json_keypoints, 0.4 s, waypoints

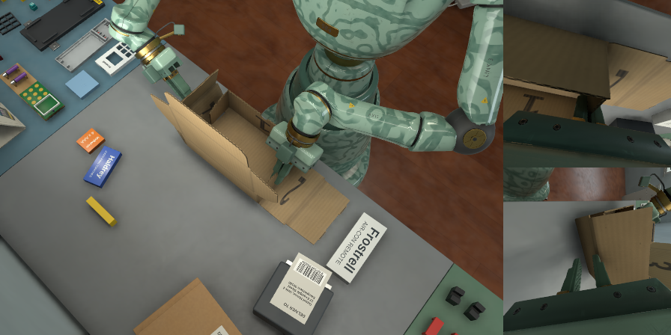R 445 -169 63, 1 78 -63, 0 63 78, 22. L 455 115 31, 50 -1 -87, 1 100 -1, 2. Base. Camera 791 316 935, -32 -26 -91, -65 76 1
{"right": {"points": [444.5, -262.3, 138.0, 445.2, -181.8, 46.7, 445.0, -155.6, 79.3]}, "left": {"points": [394.8, 116.3, 134.8, 454.8, 126.3, 30.7, 454.6, 103.9, 30.9]}, "base": [0.0, 0.0, 0.000]}

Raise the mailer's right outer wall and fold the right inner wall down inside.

{"right": {"points": [437.8, -222.9, 160.8, 448.2, -160.0, 52.5, 447.9, -109.4, 107.6]}, "left": {"points": [394.4, 114.8, 122.9, 454.2, 123.6, 18.8, 453.9, 103.6, 18.9]}, "base": [0.0, 0.1, 0.000]}
